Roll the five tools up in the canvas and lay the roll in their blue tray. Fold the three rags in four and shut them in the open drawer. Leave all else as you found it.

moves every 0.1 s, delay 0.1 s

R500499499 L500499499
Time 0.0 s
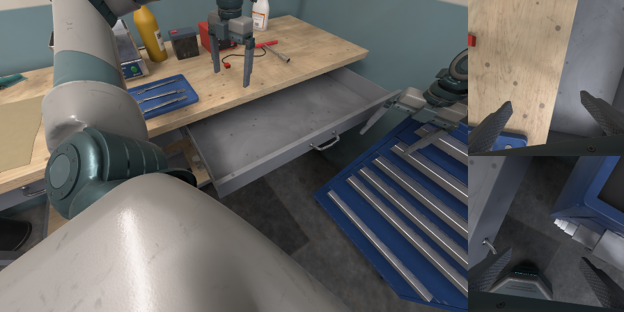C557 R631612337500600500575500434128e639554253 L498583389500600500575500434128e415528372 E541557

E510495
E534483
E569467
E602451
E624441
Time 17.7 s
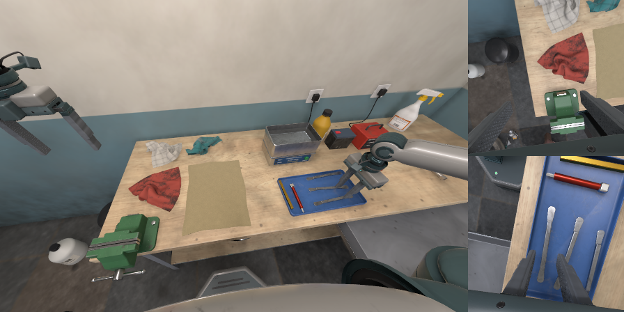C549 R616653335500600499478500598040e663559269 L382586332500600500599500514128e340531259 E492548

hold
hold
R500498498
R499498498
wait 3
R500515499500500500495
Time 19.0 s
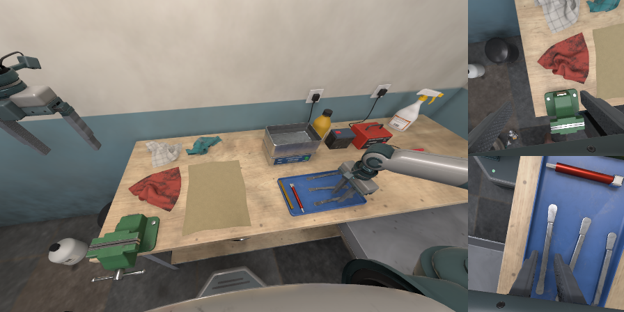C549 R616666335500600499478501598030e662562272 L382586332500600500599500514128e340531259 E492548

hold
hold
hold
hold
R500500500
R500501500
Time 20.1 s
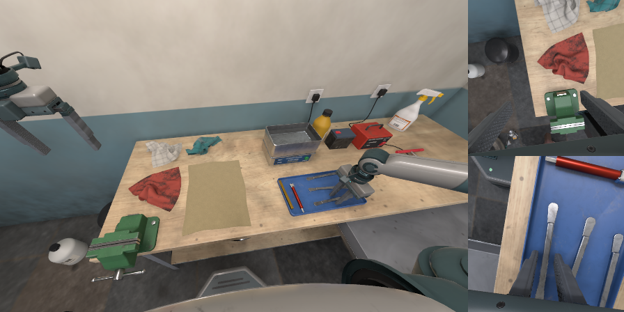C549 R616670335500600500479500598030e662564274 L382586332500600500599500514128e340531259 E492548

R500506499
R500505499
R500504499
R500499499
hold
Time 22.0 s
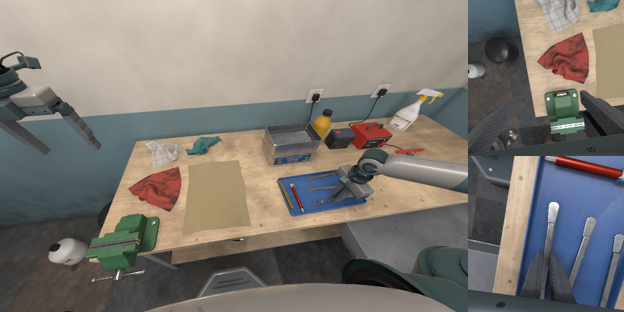C549 R615670335500600500479500598012e661564274 L382586332500600500599500514128e340531259 E492548

R498475499
R497477500
R495483501
R493489501
R488493502
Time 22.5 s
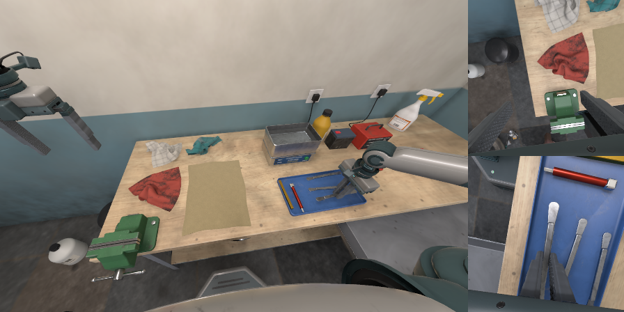C549 R614661335500600500479500598012e662561272 L382586332500600500599500514128e340531259 E492548

R484495503
R477496505
R471497506500501500500
R464497507
R458497508
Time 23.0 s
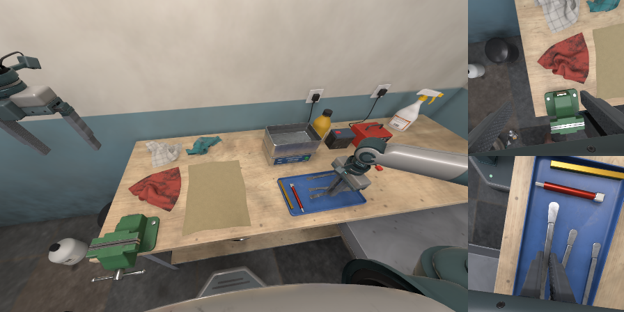C549 R607660337500600500479500598012e661564277 L382586332500600500599500514128e340531259 E492548

R453497510500501500500
R449497511
R445497512500501500500e475519546
R441497512e470518550
R438497513500501500500
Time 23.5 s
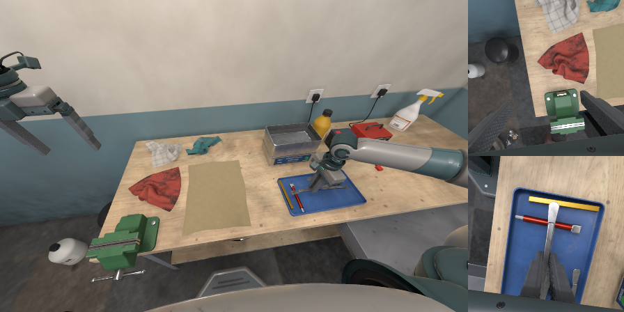C549 R586659342500600500481500598012e654571291 L382586332500600500599500514128e340531259 E492548

R436497513
R434497514500501500500
R432497514
R431497515501502500500
R431498514
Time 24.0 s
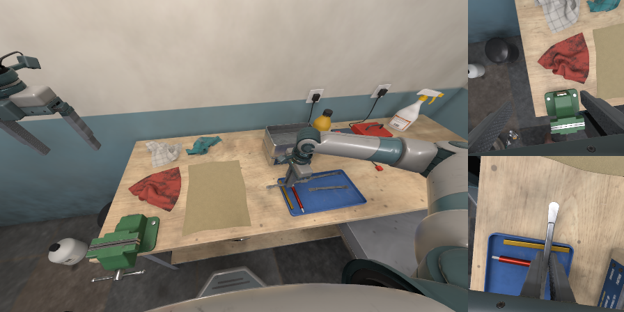C549 R559658348500600499482501598012e638579313 L382586332500600500599500514128e340531259 E492548

R431498515
R432498514500501501500e440511542
R433498514
R435498514
R437498513501501500500
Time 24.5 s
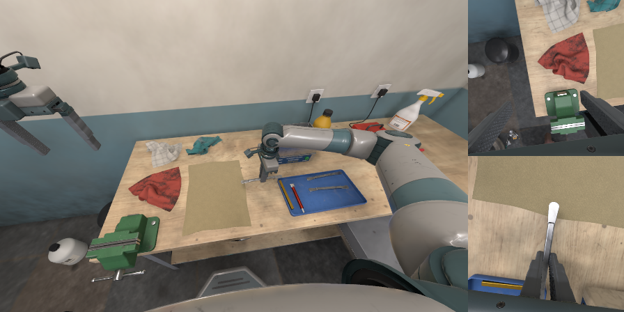C549 R533658354500600499484501599012e615585331 L382586332500600500599500514128e340531259 E492548

R440498513
R444498512501501500500
R447498512
R452498511
R456498510
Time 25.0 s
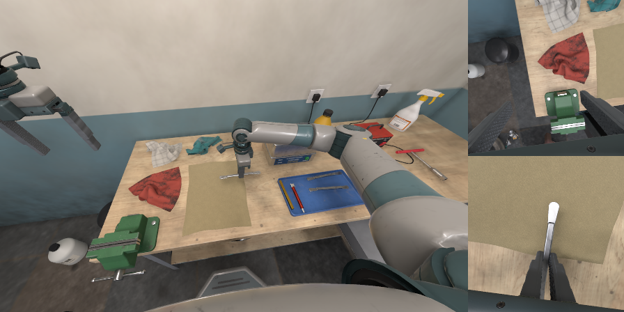C549 R506658360501600499485501599012e591588341 L382586332500600500599500514128e340531258 E492548

R461499509
R465500508
R468504507
R470509507
R471514507
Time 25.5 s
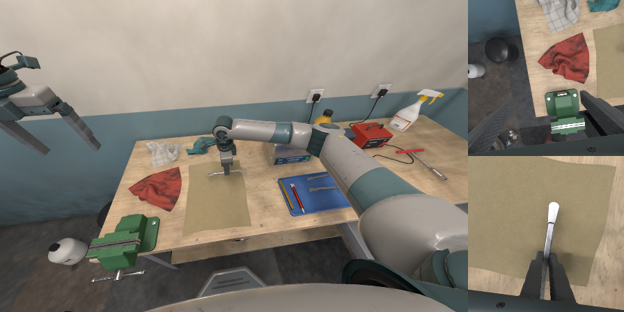C549 R490659364501600500485501599012e574589345 L382586332500600500599500514128e341531258 E492548

R473517507e468507500
R475518506e471507499
R478517505e473506499
R482515504
R486511503
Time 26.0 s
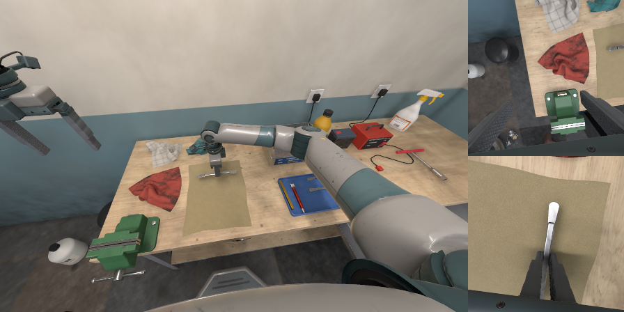C549 R479666367501600500485501599012e562592345 L382586332500600500599500514128e341531258 E492548

R491507501
hold
hold
hold
hold
hold
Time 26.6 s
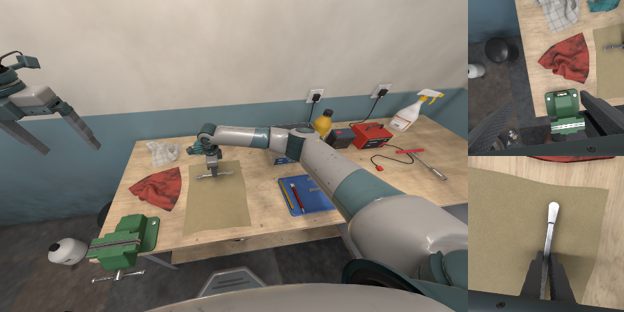C549 R476669368501600500485500599012e558593345 L382586332500600500599500514128e341531258 E492548

hold
R502498500
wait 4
R501500499
R501501499
R501503498
R501505499
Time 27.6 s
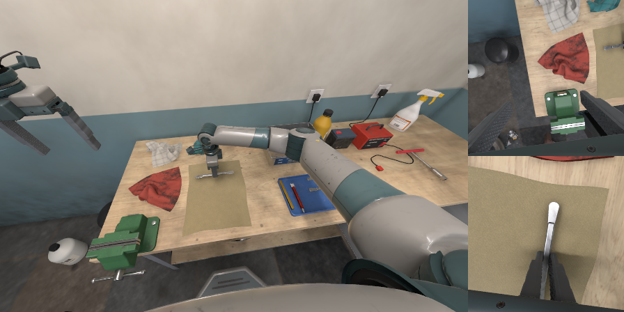C549 R476669368501600500485500599012e558593345 L382586332500600500599500514128e341531258 E492548

R502506499
R502506499
R501505499
R501504499
hold
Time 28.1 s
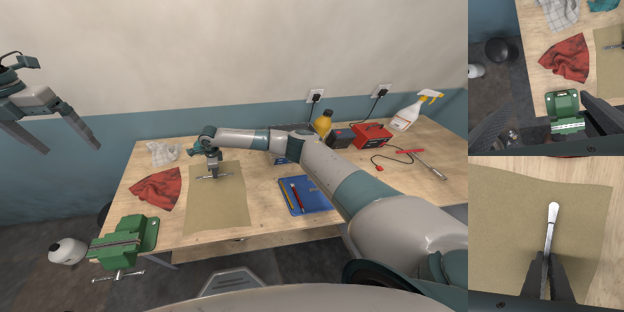C549 R476672368500600500485500599012e558595344 L382586332500600500599500514128e341531258 E492548

R501498499
hold
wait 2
R502499499
hold
R502499499500500500510
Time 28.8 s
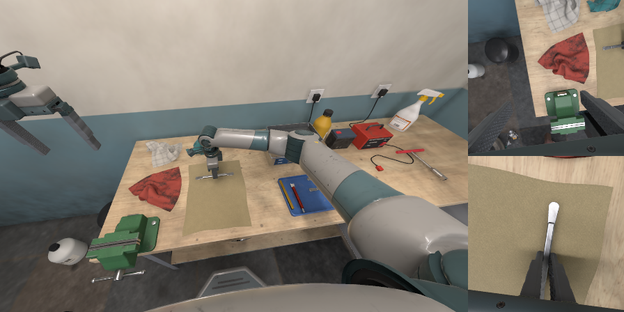C549 R476672368500600500485500599012e558595344 L382586332500600500599500514128e341531258 E492548

hold
R501499499
hold
hold
hold
R501493499
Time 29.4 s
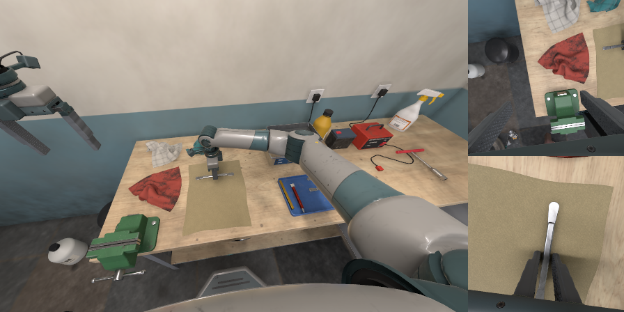C549 R476672368501600500485500599022e558595344 L382586332500600500599500514128e341531259 E492548

R502486499
R502479499
R502477499500501500500
R502478499
R503481499
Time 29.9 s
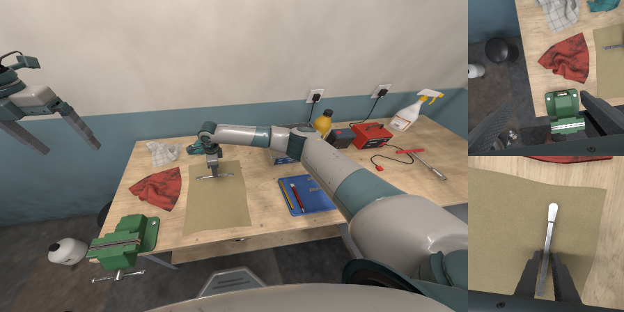C549 R477666368500600500486500599022e558593345 L382586332500600500599500514128e341531259 E492548

R505485499
R509489499
R516492498
R522494497
R529494495
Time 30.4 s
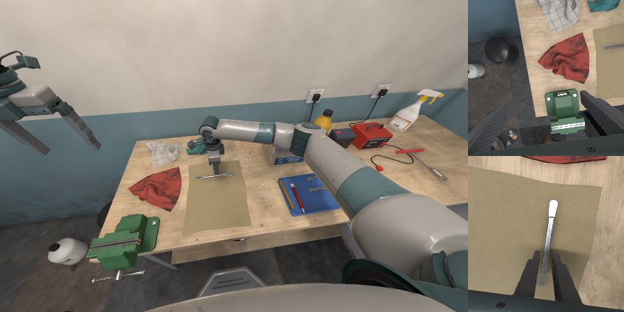C549 R480661368501600500486500599022e561590346 L382586332500600500599500514128e341531259 E492548

R535494494500501500503
R541494493
R546495493
R551495492
R556495491499501500500e551493491
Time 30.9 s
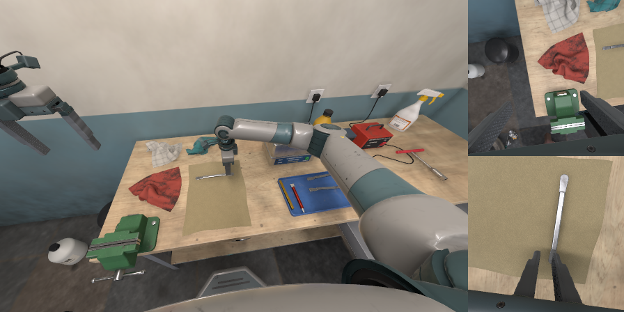C549 R495659366500600500487500599022e575589345 L382586332500600500599500514128e341531259 E492548

R560495491
R563495491
R565496490500501500500
R568496489
R570496489500502500500
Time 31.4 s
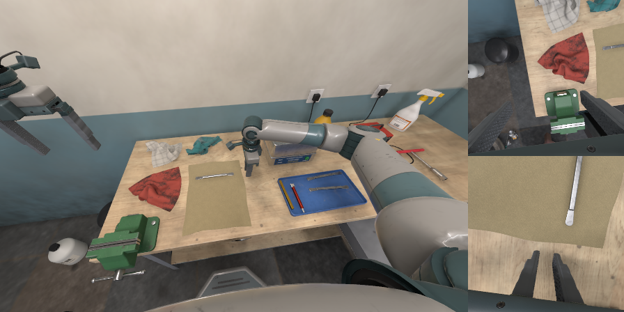C549 R520657362500600500488500599025e599587339 L382586332500600500599500514128e340531258 E492548

R571496489499502500503
R572497489
R572497489
R571497489500501500500
R571497489e549483459
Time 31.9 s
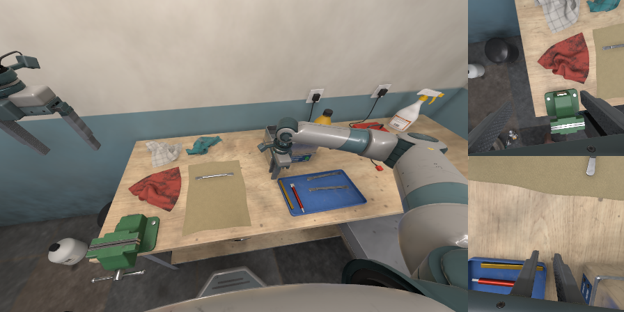C549 R549656358500600500490500599028e624583325 L382586332500600500599500514128e340531259 E492548

R569498489e546481458
R567498490500501499503
R564498490
R562498491500501500500
R558498491500501500500
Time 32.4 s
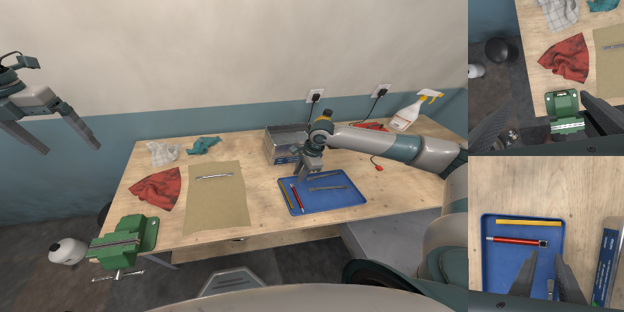C549 R577655354500600500491500600031e644575307 L382586332500600500599500514128e340531259 E492548

R555498492
R549499493
R545499494
R539500495
R535501495
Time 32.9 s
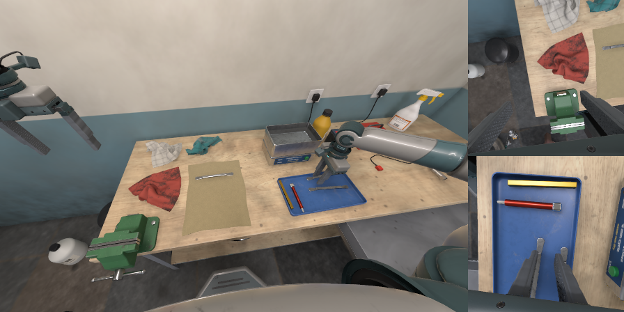C549 R598655352500600500492500600031e654570292 L382585332500600500599500514128e340531259 E492548

R531505496
R530509496
R527513496
R526515497
R521514498
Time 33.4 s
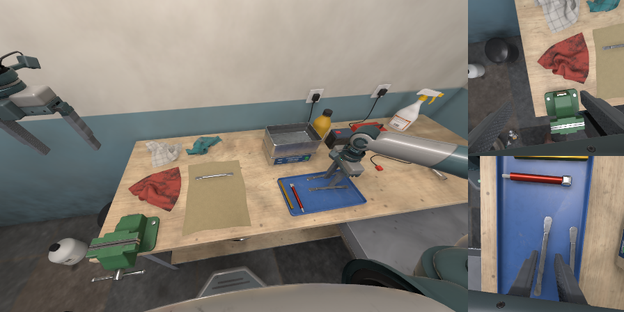C549 R611659350500600500492500600031e658567284 L382586332500600500599500514128e340531259 E492548

R517512498
R510507498
hold
hold
hold
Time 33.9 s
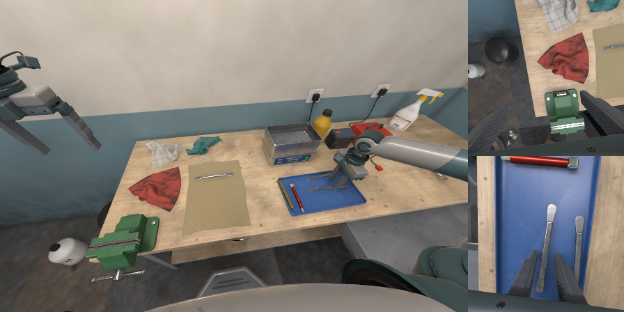C549 R616663350500600500492500600031e659567282 L382586332500600500599500514128e340531259 E492548

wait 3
R499499499
hold
hold
R499504499
R499509499
R499515498
R500518499
R500517499
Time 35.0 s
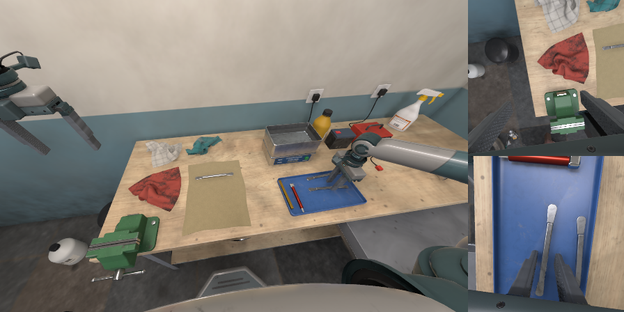C549 R616666350500600500492500600031e658568282 L382585332500600500599500514128e340531259 E492548

R500514499
R500509499
hold
hold
hold
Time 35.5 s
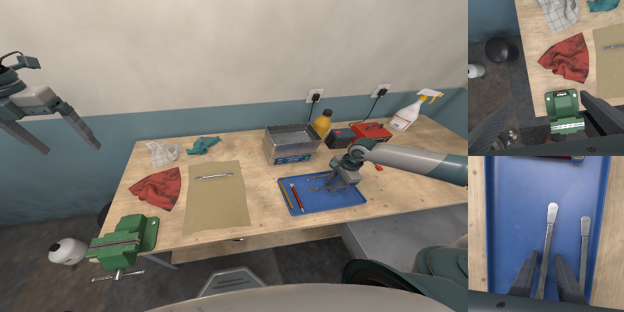C549 R616671350500600500492500600031e658570284 L382585332500600500599500514128e340531259 E492548

R499499499500500500469
hold
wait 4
R500493499
R499487499
R499480499
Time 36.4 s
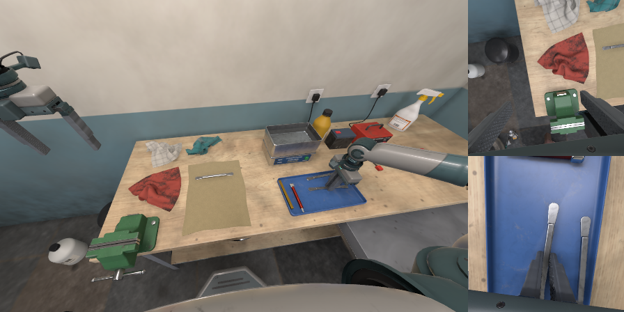C549 R616671350500600500492500600012e657570284 L382585332500600500599500514128e340531259 E492548

R498477500
R498476500
R497477500
R496482499
R495487500
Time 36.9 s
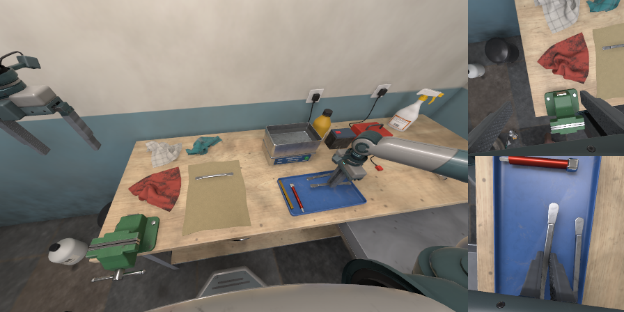C549 R615663350500600500492500600012e658567282 L382585332500600500599500514128e340531259 E492548

R490493500
R485495501e495501512
R477497501
R471496502
R464497503
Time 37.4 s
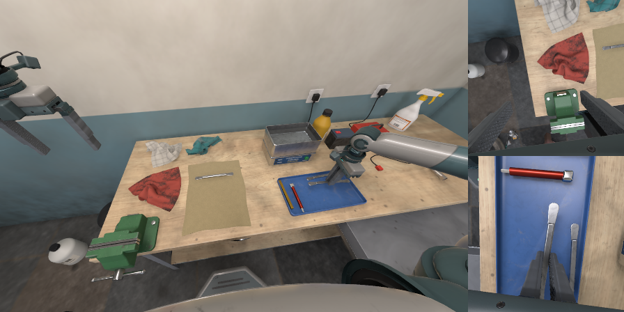C549 R610659351500600500492500600012e658567284 L382585332500600500599500514128e340531259 E492548

R458497503500499500500
R452497504
R448497504
R443497505500499500500
R440497505
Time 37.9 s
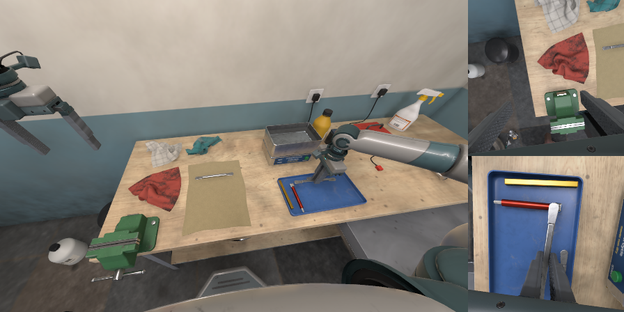C549 R593659353500600500491500600012e652572295 L382585332500600500599500514128e340531259 E492548

R436497506500498501500e466517544
R434498505e463515545
R431498505
R430498505500499500500
R429497506
